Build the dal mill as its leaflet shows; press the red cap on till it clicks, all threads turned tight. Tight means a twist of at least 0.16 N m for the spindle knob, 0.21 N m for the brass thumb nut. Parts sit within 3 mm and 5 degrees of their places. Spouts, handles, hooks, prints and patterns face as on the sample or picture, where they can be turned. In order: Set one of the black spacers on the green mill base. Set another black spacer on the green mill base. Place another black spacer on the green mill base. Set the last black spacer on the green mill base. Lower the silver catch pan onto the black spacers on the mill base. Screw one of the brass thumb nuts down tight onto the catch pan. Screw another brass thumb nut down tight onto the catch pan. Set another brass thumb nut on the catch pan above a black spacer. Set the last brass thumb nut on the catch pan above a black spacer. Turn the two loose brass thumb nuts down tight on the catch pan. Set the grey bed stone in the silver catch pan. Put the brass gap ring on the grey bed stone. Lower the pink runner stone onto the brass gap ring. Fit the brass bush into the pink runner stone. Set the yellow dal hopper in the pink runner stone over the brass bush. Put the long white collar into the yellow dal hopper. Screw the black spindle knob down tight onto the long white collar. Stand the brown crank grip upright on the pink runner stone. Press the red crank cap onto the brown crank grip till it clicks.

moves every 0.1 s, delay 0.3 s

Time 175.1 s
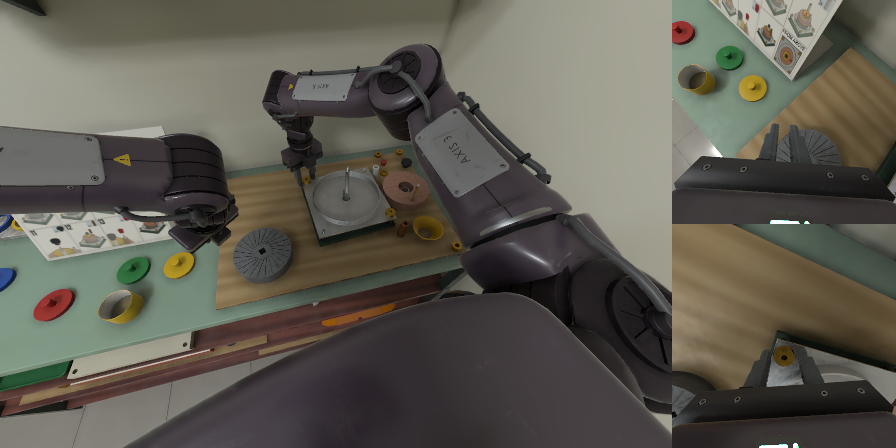C554 R479628385500600500571500571038e528537330 L431608321459586529558500582015e412507262 E475554

R501499498500447500500e495504499
R501499498500450500462
R501499498500464500500
R501499498500481500500
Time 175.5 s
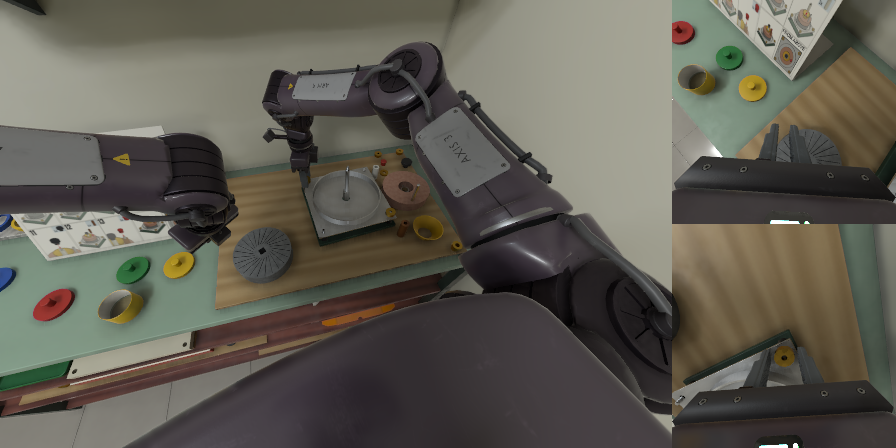C554 R479628385500600500497500600038e528536330 L431608321459586529558500582015e412506262 E475554

R501499498500498500500
R501499498500512500500
R501499498500530500500
R501500498500545500500
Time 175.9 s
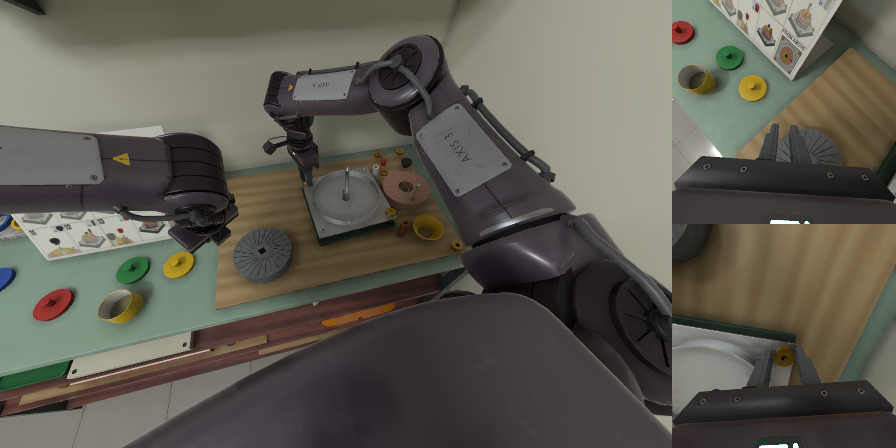C554 R479628385500600500445500584027e528534330 L431608321459586529558500582015e412506262 E475554

R501500498500551500500
R501500498500552500500
R501500498500553500500
R501500498500553500500
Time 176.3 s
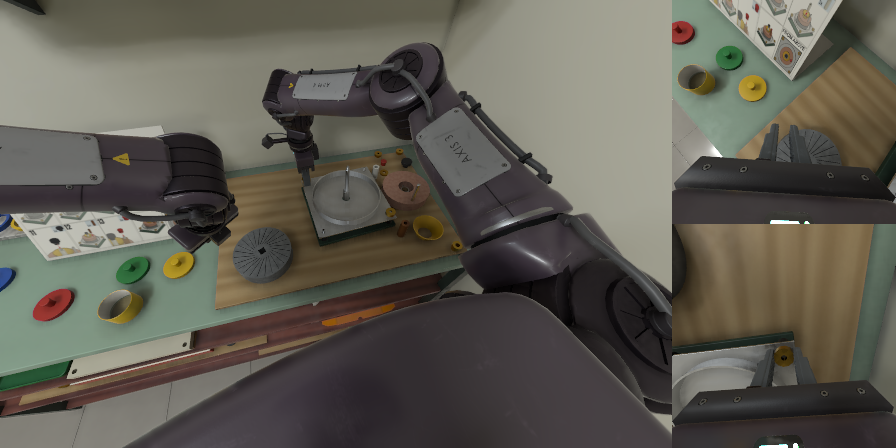C554 R479628385500600500484500599026e528537330 L431608321459587529558500582015e412506262 E475554

R501500498500553500500e496505500
R501500497500553500500
R500500497500553500500e495502499
R500500497500552500500
